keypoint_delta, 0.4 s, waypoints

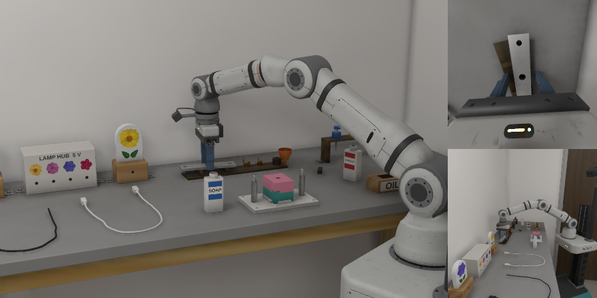R -51 580 1907, 1 100 1, -24 0 97, 57. Base. Camera 613, 0 27 96, 100 1 0

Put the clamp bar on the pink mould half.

R500500500488500547513501453 B500500500
